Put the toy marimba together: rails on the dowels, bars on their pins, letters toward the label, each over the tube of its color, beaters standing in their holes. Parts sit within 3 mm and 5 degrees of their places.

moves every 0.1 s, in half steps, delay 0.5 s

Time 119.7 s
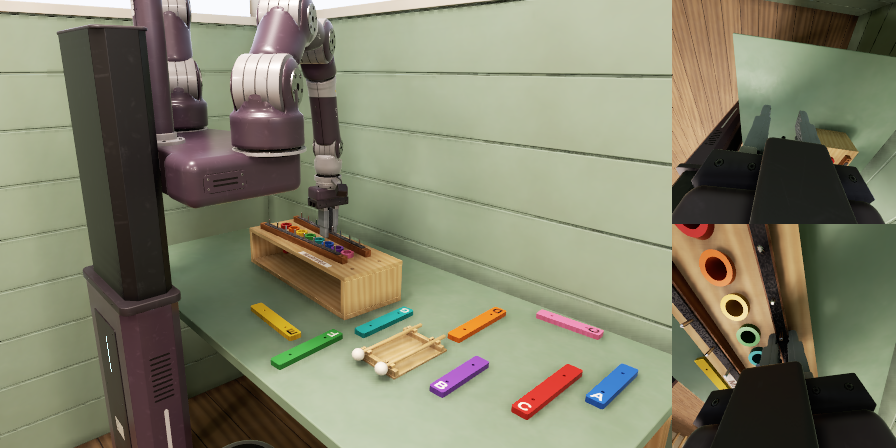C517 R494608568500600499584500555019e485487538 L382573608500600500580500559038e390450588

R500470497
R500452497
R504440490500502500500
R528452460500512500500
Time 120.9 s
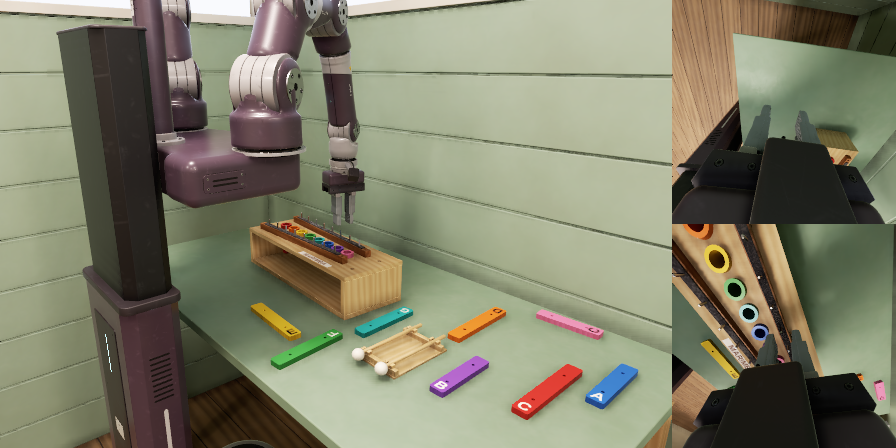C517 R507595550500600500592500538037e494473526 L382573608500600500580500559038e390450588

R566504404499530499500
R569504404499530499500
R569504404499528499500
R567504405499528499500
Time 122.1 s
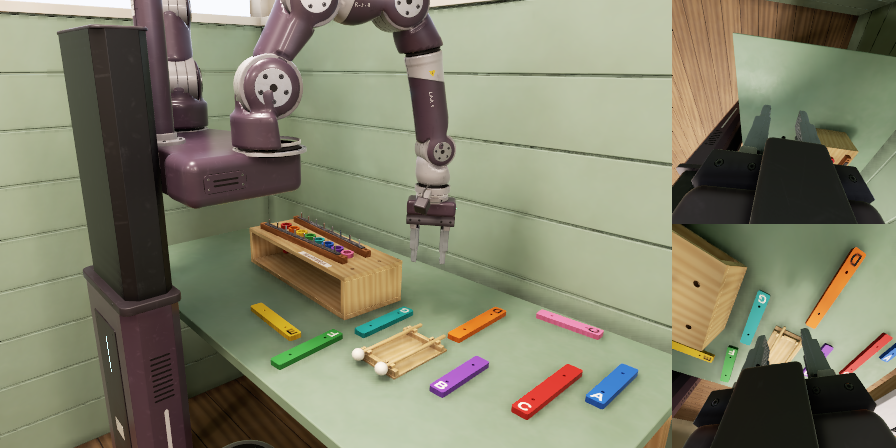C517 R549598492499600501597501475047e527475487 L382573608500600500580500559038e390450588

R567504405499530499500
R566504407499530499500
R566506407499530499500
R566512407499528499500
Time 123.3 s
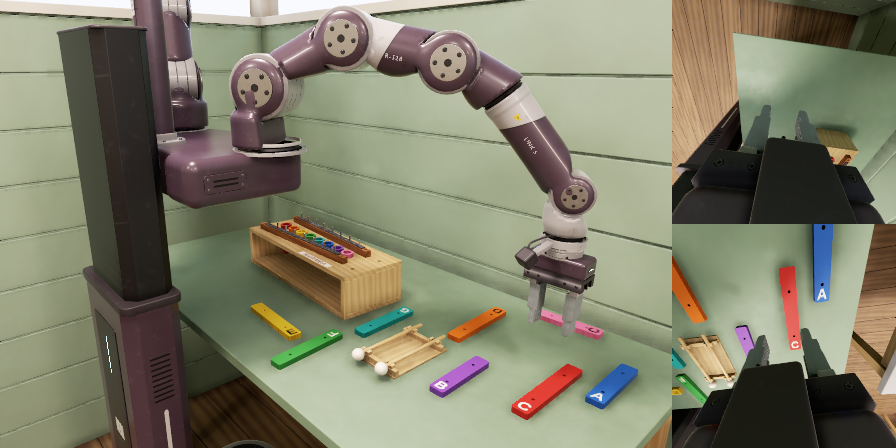C517 R589612436498600501565502424047e542504452 L382573608500600500580500559038e390450588

hold
R500500500
hold
R499502499
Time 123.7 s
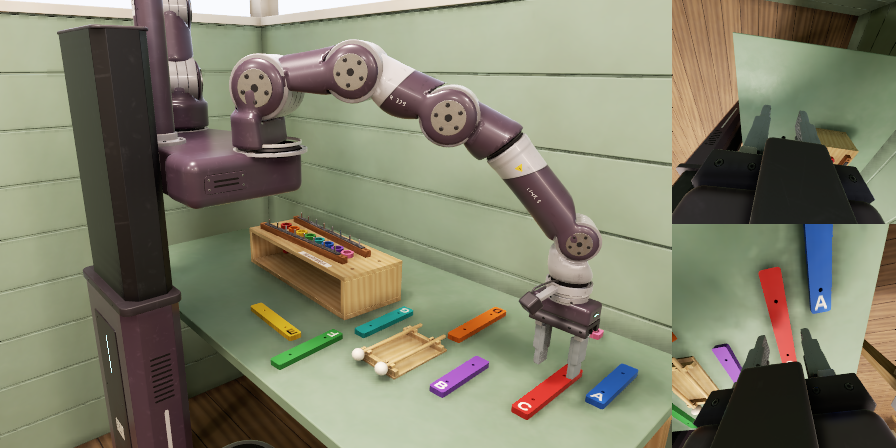C517 R590625436499600500564501423047e542520452 L382573608500600500580500559038e390450588

R493512498
R490526498
R490532498
R496530498
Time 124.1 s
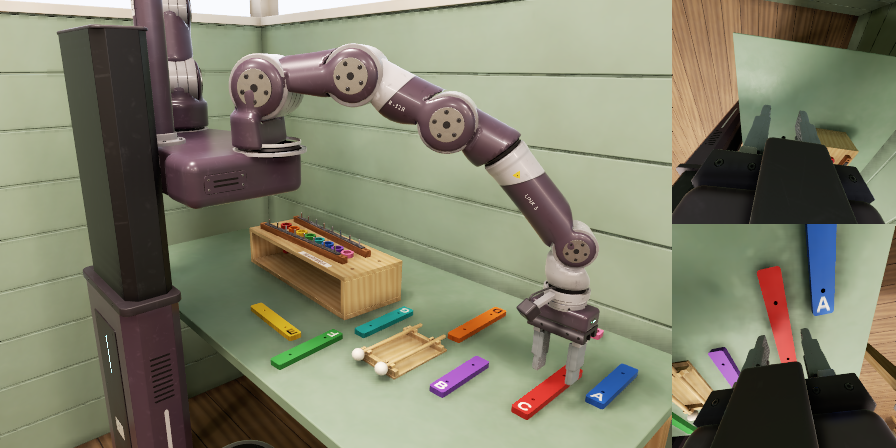C517 R590626436500600500564500423047e542521452 L382573608500600500580500559038e390450588

R497518500
R497506500
hold
R499498499501500499460
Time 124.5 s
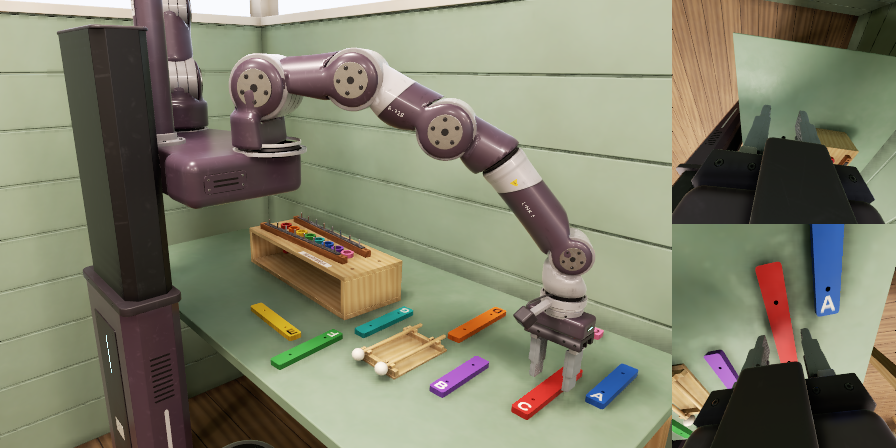C517 R588631436500600500564500423047e541525452 L382573608500600500580500559038e390450588

R500498500501500499460
R500498500500500500461
hold
hold
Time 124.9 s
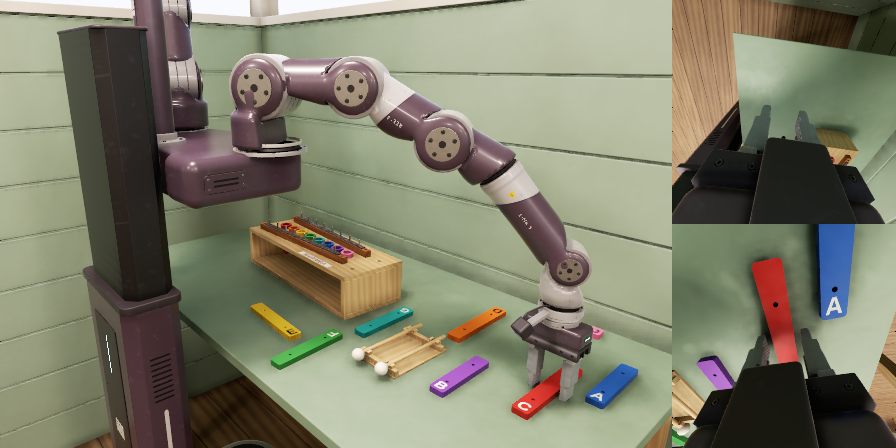C517 R588633436500600500564500423047e541528452 L382573608500600500580500559038e390450588

hold
hold
hold
R497496500
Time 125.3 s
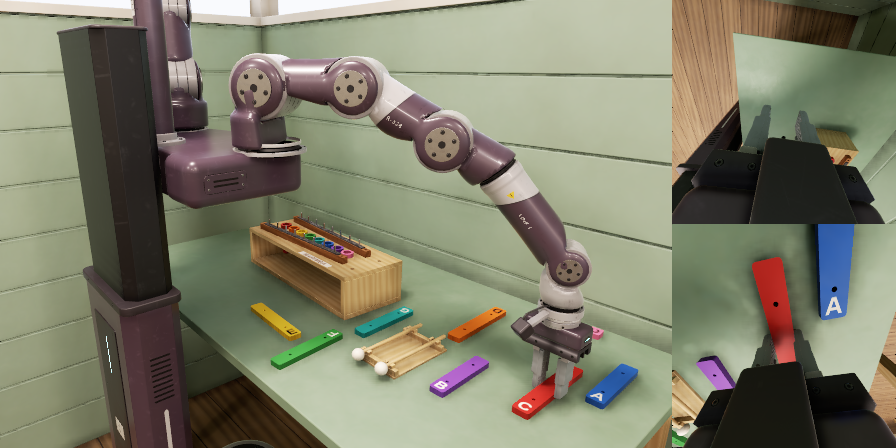C517 R588634436500600500564500423029e540528452 L382573608500600500580500559038e390450588

R496496501
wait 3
R500486500
R500470500
R497446500
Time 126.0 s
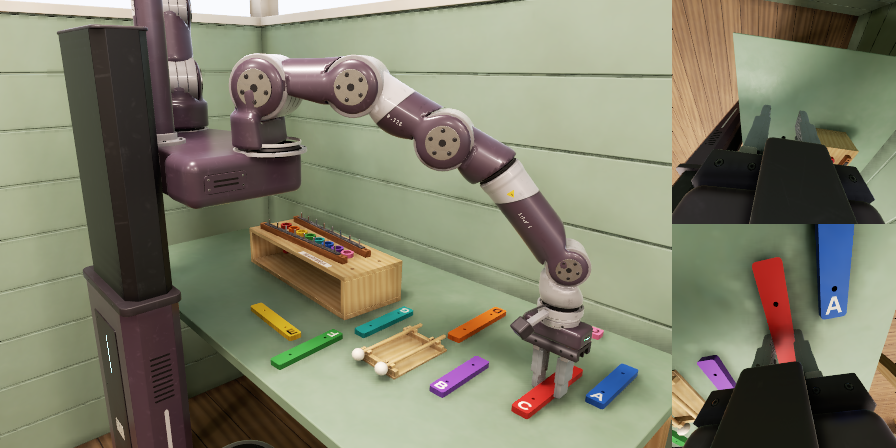C517 R588633436500600500564500423029e541527452 L382573608500600500580500559038e390450588

R496428501
R491408508
R484398518
R469400535
R456416553501502501500
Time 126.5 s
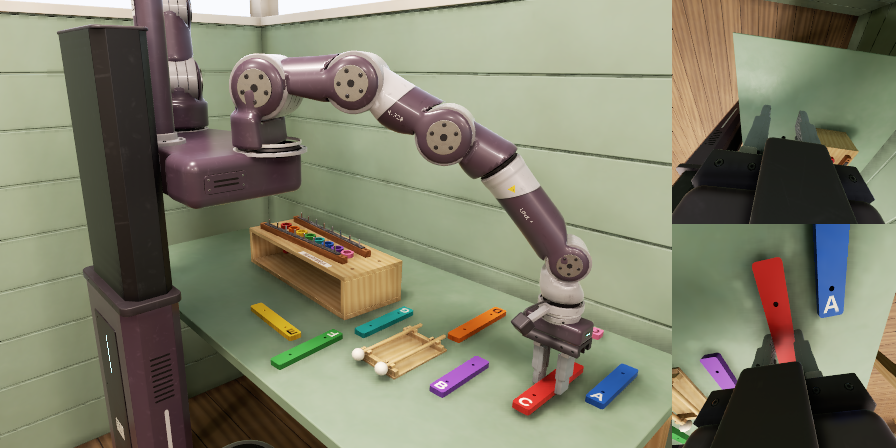C517 R588627436500600500564500423029e541520451 L382573608500600500580500559038e390450588

R442440569
R433462580
R429478585
R429488587500502503500
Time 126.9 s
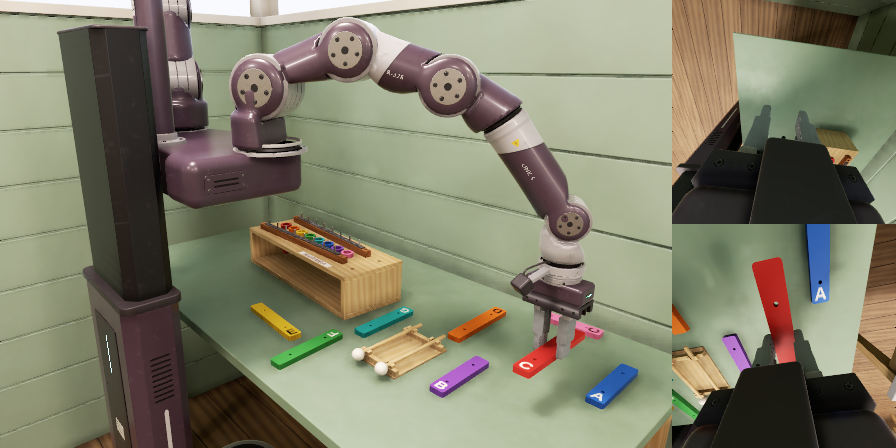C517 R586610438501600500564499423029e540498453 L382573608500600500580500559038e390450588

R427492589
R429492587
R427492586
R427492586
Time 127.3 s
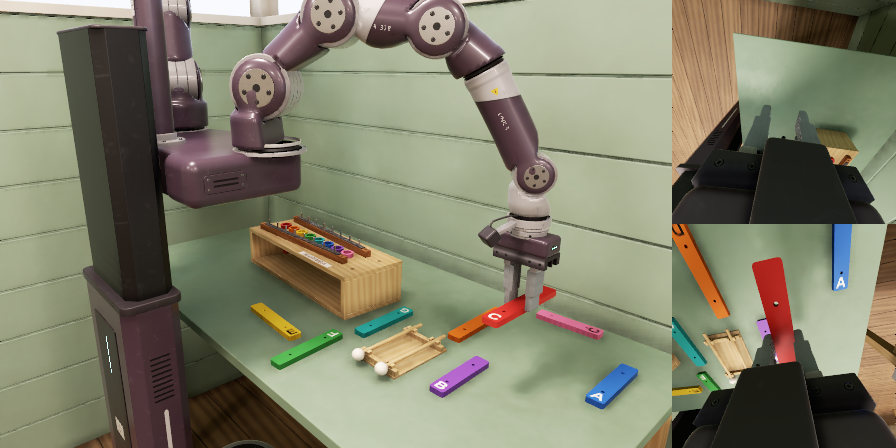C517 R572598456501600500564499423029e535482463 L382573608500600500580500559038e390450588

R427492586504502502500
R429492587
R429492587
R429492587e462488567
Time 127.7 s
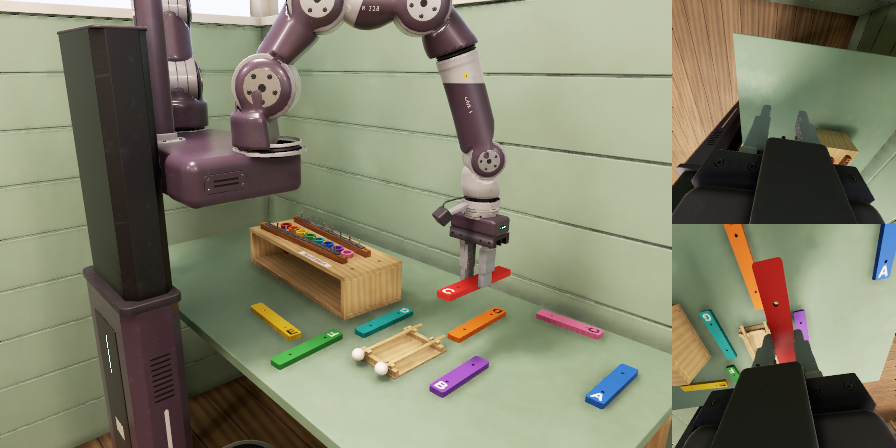C517 R557597475501600499563499422029e529475475 L382573608500600500580500559038e390450588

R429492587e456490567
R427494586501502501500e452490568
R429492587e449492565
R429492587
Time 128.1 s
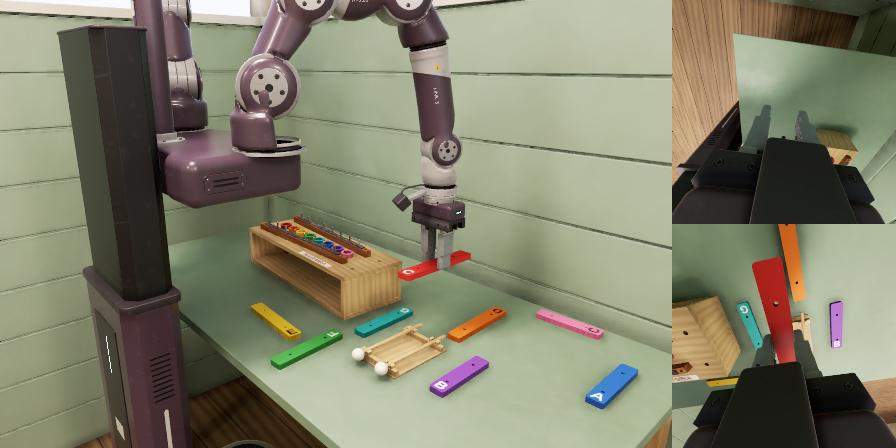C517 R544595491501600500562499422029e523470489 L382573608500600500580500559038e390450588

R427492589
R427492589503500503500
R427492589
R427492586503502503500
